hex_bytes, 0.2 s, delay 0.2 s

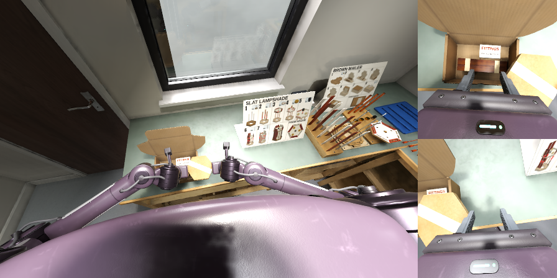R 63 646 253, -5 90 44, 99 0 12, 58. L -147 644 226, -6 90 43, 99 1 13, 59. Base. Head -8 58. Camera 788, 0 85 53, 100 0 0

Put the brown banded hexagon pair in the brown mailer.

80080080080080080075A8008008008008008005C97EA86081E800800
